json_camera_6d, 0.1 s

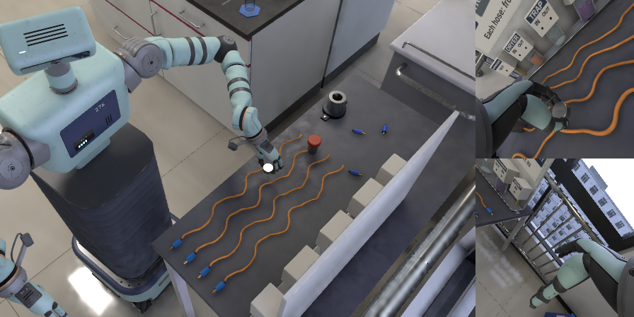R -396 326 941, 0 56 83, 79 51 -34, 81, tips 13 -10 103, 18 89 104, 3 90 105. L 100 28 1426, 0 56 83, -87 -41 28, 27, tips 13 -19 105, 20 -60 105, 6 -59 105. Base. Camera 2042, 0 -56 -83
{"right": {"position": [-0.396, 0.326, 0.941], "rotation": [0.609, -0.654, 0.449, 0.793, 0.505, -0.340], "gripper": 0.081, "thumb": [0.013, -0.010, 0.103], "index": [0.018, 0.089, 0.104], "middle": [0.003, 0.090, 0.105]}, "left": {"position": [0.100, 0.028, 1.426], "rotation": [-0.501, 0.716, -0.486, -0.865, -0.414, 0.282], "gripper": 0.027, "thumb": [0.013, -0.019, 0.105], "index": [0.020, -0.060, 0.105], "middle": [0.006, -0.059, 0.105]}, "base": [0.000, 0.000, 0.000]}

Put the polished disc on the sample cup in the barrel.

{"right": {"position": [-0.396, 0.326, 0.941], "rotation": [0.609, -0.654, 0.449, 0.793, 0.505, -0.341], "gripper": 0.081, "thumb": [0.013, -0.010, 0.103], "index": [0.018, 0.089, 0.104], "middle": [0.003, 0.090, 0.105]}, "left": {"position": [0.123, -0.011, 1.416], "rotation": [-0.462, 0.734, -0.498, -0.887, -0.382, 0.260], "gripper": 0.013, "thumb": [0.014, -0.033, 0.101], "index": [0.019, -0.052, 0.103], "middle": [0.005, -0.052, 0.103]}, "base": [0.000, 0.000, 0.000]}
